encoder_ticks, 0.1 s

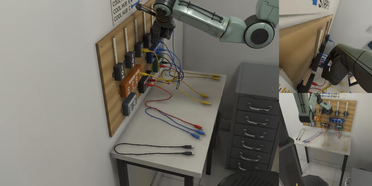R joints -34 11 104 -42 -103 97, 569 158 287, 30 10 -95, 33 -95 0, 0, tips 21 44 128, 24 68 131, 8 55 75, -14 52 67. Torso joints 820. Base. Camera -223 1052 780, 61 -59 -53, -72 -69 -6
1661,2167,3231,1573,871,3151,0,21,44,128,24,68,131,8,55,75,-14,52,67,820,0,0,2048

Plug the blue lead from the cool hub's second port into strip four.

1663,2179,3213,1575,878,3154,0,23,57,122,27,55,123,8,54,76,-14,52,68,820,0,0,2048
